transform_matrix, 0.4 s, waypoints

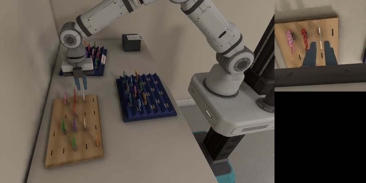R 695 -53 107, -1 -1 -100, -100 -2 1, 15. Base. Camera 621 550 590, -20 -73 -65, -97 22 6
matrix: 0.019 -1.000 -0.008 0.695 -1.000 -0.019 -0.006 -0.053 0.006 0.008 -1.000 0.107; gripper: 0.015
base: 0.000 0.000 0.000

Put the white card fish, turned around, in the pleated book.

matrix: 0.019 -1.000 -0.007 0.696 -1.000 -0.019 -0.005 -0.054 0.005 0.008 -1.000 0.064
